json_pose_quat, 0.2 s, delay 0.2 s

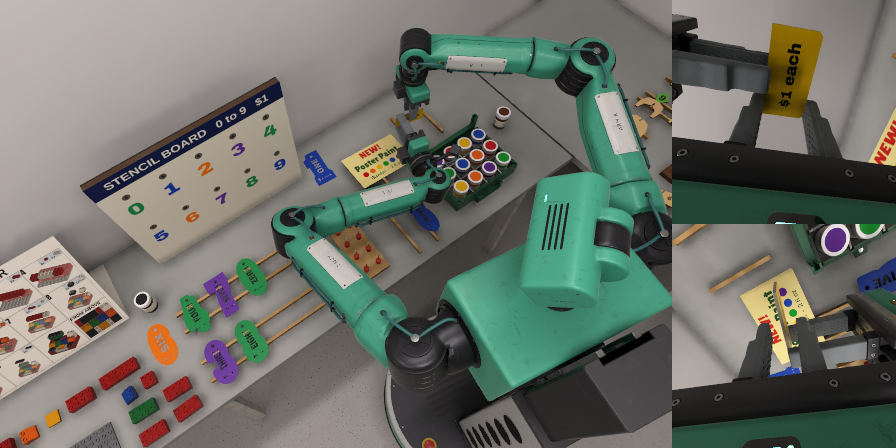R 653 -67 213, -2 -1 -100, -99 13 1, 24. L 645 -36 185, 100 -8 1, 1 0 -100, 39. Base. Camera -45 404 1221, 43 -14 -89, -42 -90 -7
{"right": {"position": [0.653, -0.067, 0.213], "rotation": [0.011, 0.661, -0.750, 0.000], "gripper": 0.024}, "left": {"position": [0.645, -0.036, 0.185], "rotation": [0.480, -0.477, 0.518, -0.523], "gripper": 0.039}, "base": [0.000, 0.000, 0.000]}

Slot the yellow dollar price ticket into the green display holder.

{"right": {"position": [0.653, -0.068, 0.209], "rotation": [0.010, 0.661, -0.750, 0.000]}, "left": {"rotation": [0.480, -0.477, 0.519, -0.523], "gripper": 0.029}}
